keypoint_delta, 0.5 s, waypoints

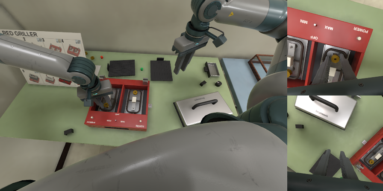R 171 400 363, 0 100 0, -87 -1 -49, 30. L -198 531 241, 0 100 0, -95 0 -30, 30. Base. Camera 587, 0 87 49, 100 0 0

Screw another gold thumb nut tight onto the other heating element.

R500500500 L500500501544500464456500534 B500500500
